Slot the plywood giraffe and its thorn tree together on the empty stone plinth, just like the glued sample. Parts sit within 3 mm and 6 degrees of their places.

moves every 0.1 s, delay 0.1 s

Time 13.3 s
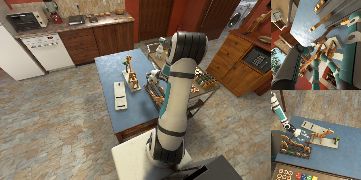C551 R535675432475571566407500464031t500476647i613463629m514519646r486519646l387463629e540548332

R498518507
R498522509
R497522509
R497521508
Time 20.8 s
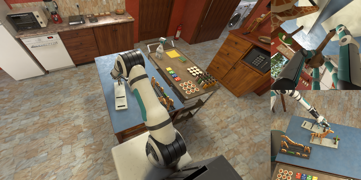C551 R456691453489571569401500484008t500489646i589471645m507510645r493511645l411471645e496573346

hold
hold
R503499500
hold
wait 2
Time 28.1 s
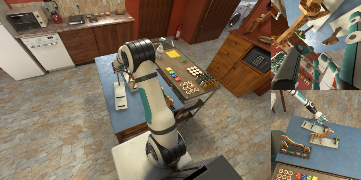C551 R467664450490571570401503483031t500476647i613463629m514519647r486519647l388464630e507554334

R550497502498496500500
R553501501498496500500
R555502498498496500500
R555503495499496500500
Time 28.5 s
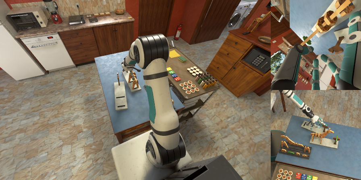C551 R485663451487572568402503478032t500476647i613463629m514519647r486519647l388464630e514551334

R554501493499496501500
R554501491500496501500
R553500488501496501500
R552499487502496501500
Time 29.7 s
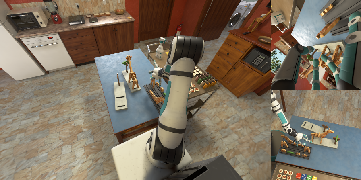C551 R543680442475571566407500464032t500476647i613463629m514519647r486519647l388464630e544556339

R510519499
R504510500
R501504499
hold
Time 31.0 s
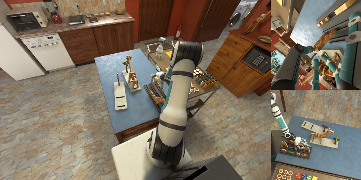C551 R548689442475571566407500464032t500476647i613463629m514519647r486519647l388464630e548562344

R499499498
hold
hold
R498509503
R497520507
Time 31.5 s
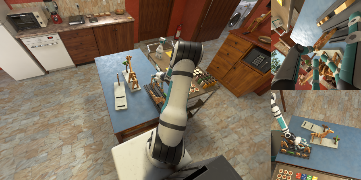C551 R548690442475571566407500464032t500476647i613463629m514519647r486519647l388464630e548562344

R496525509
R496523508
R497518506
R498512504
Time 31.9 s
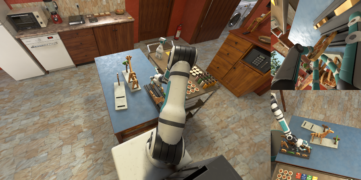C551 R546701446475571566407500464032t500476647i613463629m514519647r486519647l388464630e548571351

R498506502
R499502501
hold
hold
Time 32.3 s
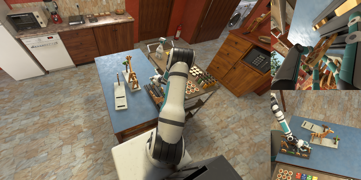C551 R546703447475571566407500464032t500476647i613463629m514519647r486519647l388464630e548573352

Rt500502500m499498500r501498500l499500499
Rt500506500m497496500r503496500
Rm497496500r503496500
Rt500506500m497495500r503495500
Rt500506500m497495500r503495500l498499498
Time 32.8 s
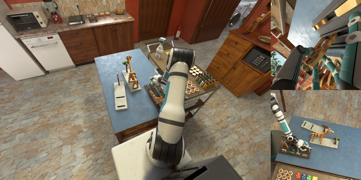C551 R546703447475571566407500464023t500481647i613463629m511516647r489516647l389464631e548573352

Rt500506500m497495500r504495500
Rt500506500m496495500r504495500
Rm496495499r504495499
Rt500507496i499500501m496495496r504494496
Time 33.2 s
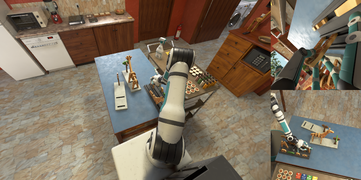C551 R546703447475571566407500464012t500486648i613463629m508511648r492511648l388464630e548573352

Rt500520486i497501503m490485488r510485488l502501502
Rt500530476i495502505m485478480r515477480l505502505
Rt500532473i494502505m484476478r516476477l508502507
Rt500531474i494502505r516475478l508502506
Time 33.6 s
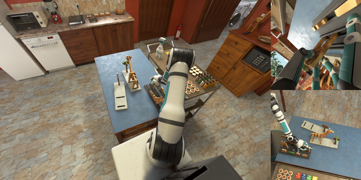C551 R546703447475571566407500464007t500489646i609465633m506510646r494510646l392465634e548573352

R500494498i494502505l507502505
R500490498t500530475i494502505m485476479r515475479l505502504
R500487499i494502504l506502504
R499487499i494502504l506502504
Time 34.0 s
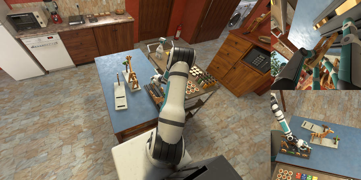C551 R546701447475571566407500464007t500489646i603467638m506510646r494510646l398467639e548572351

R499490499500499500500i494502504l503501502
R500493499i493502504m486475479l503501502
hold
R500497499
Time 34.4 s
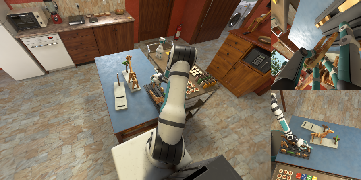C551 R545697447474571565407500463007t500489646i594469643m506510646r494510646l404469642e548569349

Ri497501501r514474479
hold
Ri497501501r513474479
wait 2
R499496497
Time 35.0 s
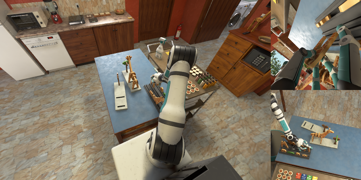C551 R545697447474571565407500463007t500489646i590471645m506510646r494510646l405469643e548569349

R497492495500498500500m487475480
R492487490500494499500
R487482484501490498500
R481478476501487498500
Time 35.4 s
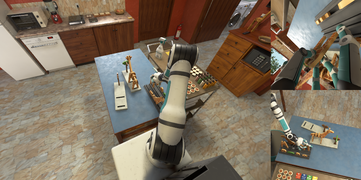C551 R542692443470571564410501456007t500489646i590471645m506510646r494510646l405469643e547564346

R476477469500484498500
R473479466500482498500
R470484465500481498500
R467491467499481498500t500531475m488474480r512473479
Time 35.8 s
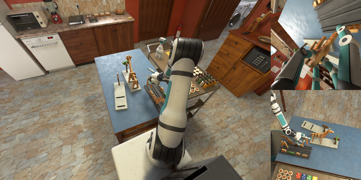C551 R533685432460572556421504438007t500489646i590471645m506510646r494510646l405469643e545557340

R463496469499481499500
R460500471500481499500
R459502471500481500500
R460503470500481500500
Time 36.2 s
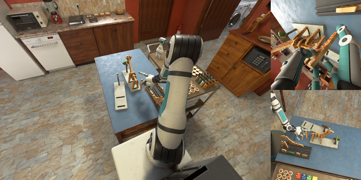C551 R516684419448573543441506419007t500489646i590471645m506510646r494510646l405469643e541553337

R462503469500481500500
R462503469500481501500
R462504470499481501500
R461508472499482501500
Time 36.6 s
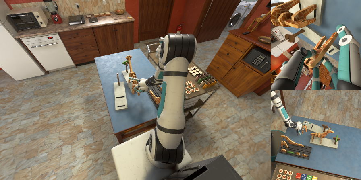C551 R499685406438573527466506406007t500489646i590471645m506510646r494510646l405469643e535552337

R460509475499482502500
R459511477498482502500m489474480r511473479
R460512477498481502500
R463513476498482502500
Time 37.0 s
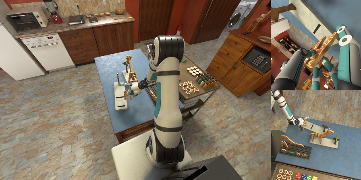C551 R480691393431572505495503400007t500489646i590471645m506510646r494510646l405469643e526556341

R468513478498485502500
R476512482498489501500
R485510487499492501500
R493507492
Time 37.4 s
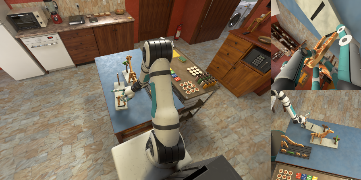C551 R469696385430571491513500401007t500489646i590471645m506510646r494510646l405469643e520561345

R498504497500498500500m490474481
R501502500
R501500500500500500500
hold
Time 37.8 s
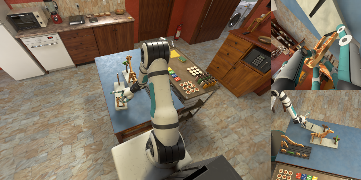C551 R468698385430571489515500401007t500489646i590471645m507510646r494510646l405469643e519562346

R501499499
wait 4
Rm491474481r510473479
R502499500
hold
hold
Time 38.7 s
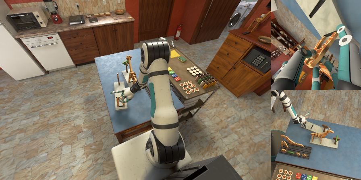C551 R468698385430571490515500401007t500489646i590471645m507510646r494510646l405469643e520562346

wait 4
Rt500531474m492474481r509473479
R501500500
R501502500
R501504499
R501505499
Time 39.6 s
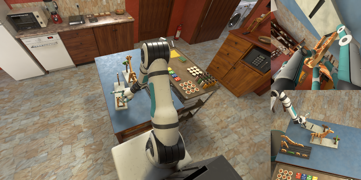C551 R468699385430571490515500401007t500488646i590471645m507509646r494509646l405469643e520563347

R500505499
R500505499r508473480
R501505499
R501504499
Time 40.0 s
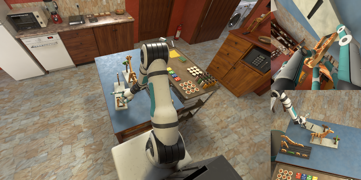C551 R468701385430571490515500401007t500488646i590471645m507509646r494509646l405469643e519565348

R501504500
R501503500
Rm493474482
R500501499
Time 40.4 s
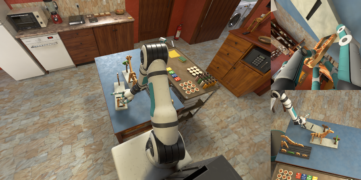C551 R468703385430571490515500401007t500488646i590471645m507509646r493509646l405469643e519566349

hold
hold
hold
R501499499
hold
hold
hold
Rt500532474m494474483r507473481
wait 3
Rt500524483m494481488r506480487
Rt500507496m499494497r501494497
Rt500499500m501500500r499500500
Rm501501500r500501500
Rr499501500
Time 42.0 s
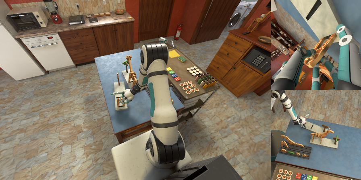C551 R469703385430571490515500401010t500486647i590471645m507510646r493510646l405469643e519566349

Rt500500499m501500499
Rt500498499m502502499r498502499
Rt500494500i509497495m504505500r496505500l494498496
Rt500494500i516495491m505506501r495505500l491497493
Rt500496500i516495490m503504501r497503501l491497493
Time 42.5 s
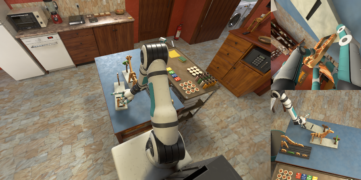C551 R469703385430571490515500401016t500483646i591470644m509513645r491513646l404469642e519566349

Rt500499500i514496490l490497492
Ri509497493l490497492
Ri506498495
Ri503499497
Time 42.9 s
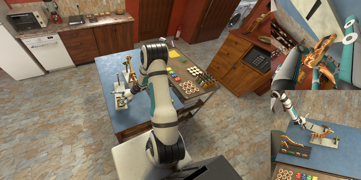C551 R469703385430571490515500401025t500480646i610464631m512517646r488516647l391464632e519566349

Rl498499498
R501498499
R502496500i501499499
R503492500
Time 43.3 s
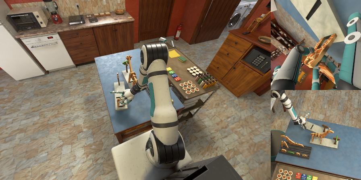C551 R469703385430571490515500401024t500480646i612464630m512517646r488516647l388463630e519566349

R505486500
R506480501
R508475501
R511472501500501500500t500498500m501501500r499502500
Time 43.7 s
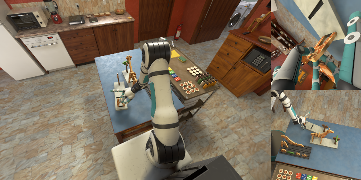C551 R470697386430571490515500401024t500480646i613463629m512517646r488516647l388463629e521562346

R516472503500503500500
R522472505499505500500
R531473509498508500500
R538474511498511499500
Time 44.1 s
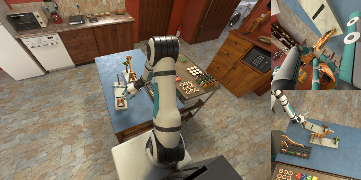C551 R477686387430571493510500401028t500478646i613463629m513517646r487517647l388463629e525554339

R543474511498514499500
R546474510498515499500
R547475508498516499500
R547476506498516499500
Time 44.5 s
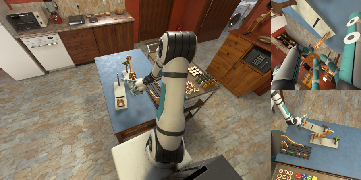C551 R496674393431572506488496401028t500478646i613463629m513517646r487518647l388463629e536545328

R548477503498516499500
R549479500498516499500
R550482497498516499500
R550486494498516499500
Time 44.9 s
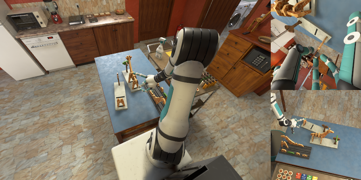C551 R517665395435573520464494407028t500478646i613463629m513517646r487518647l388463629e542540318

R551489491498516500500
R551491489498517500500
R550495488498517500500
R547501486498517500500
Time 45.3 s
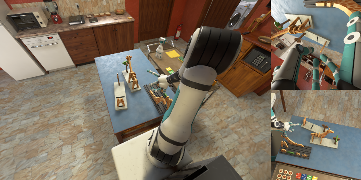C551 R539660392442574534442491419028t500478646i613463629m513517646r487518647l388463629e547537310

R544511486499516500500
R541521486499516500500
R538530486499516500500
R535534485499515500500
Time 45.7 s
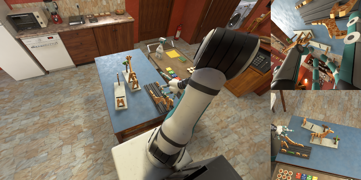C551 R556665387449574544427489433028t500478646i613463629m513517646r487518647l388463629e552538309

R531535483499514500500
R526533483498513499500
R519527486498510499500
R511520490499506499500
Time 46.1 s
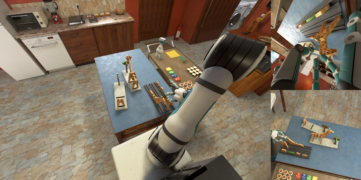C551 R569679381459575552414488450028t500478646i613463629m513517646r487518647l388463629e562543313

R505512496499503499500
R501506499
R499502500
hold
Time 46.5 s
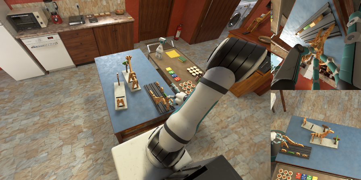C551 R573686379462576553412488455028t500478646i613463629m513517646r487518647l388463629e566546315

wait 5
R499499500
hold
hold
R499501500
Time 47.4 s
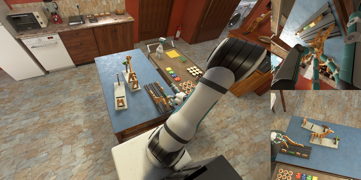C551 R572686379463576553412488455028t500478646i613463629m513517646r487518647l388463629e566546315

R498508502
R497515505
R497519507
R497519507
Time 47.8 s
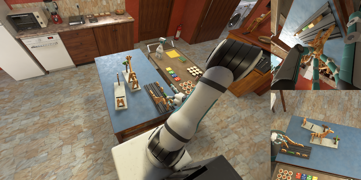C551 R571691381462576553412488455028t500478646i613463629m513517646r487518647l388463629e568550319

R497519506
R497518506
R498514505
R498510503
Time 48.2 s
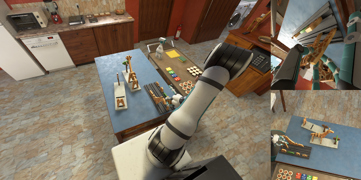C551 R570699383462576553412488455028t500478646i613463629m513517646r487518647l388463629e571554324

R499506502
R499503501
hold
hold
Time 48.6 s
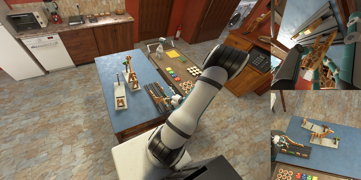C551 R570701384462576553412488455028t500478646i613463629m513517646r487518647l388463629e572557326

Rt500501500m499499500r501498500
Rt500505500m497496500r503496500
Rr503496500
Rt500505500m497496500r503495500
Rt500505500m497496500r503495500
Rt500505500m497496500r503495500
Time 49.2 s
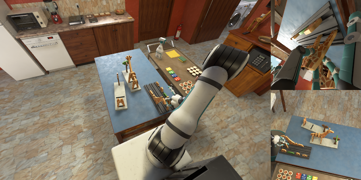C551 R570701384462576553412488455019t500483646i613463629m510514647r490514647l388463629e572557326

Rt500505500m497496500r504495499
Rt500499500m497495500r501499499
Rt500507496i499501501m496495496r504494496
Rt500520487i495502504m490486488r511485488l505502504
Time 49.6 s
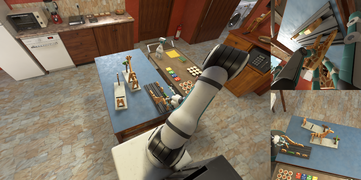C551 R570701384463576553412488455012t500485647i613463629m508511648r492511647l388463629e572557326

Rt500531477i494502505m485479480r516477481l506502505
Rt500532475i494502505m484477479r516476479l506502505
Rt500530475i494502505l506502505
R499495499i494502505r515475479l506502505
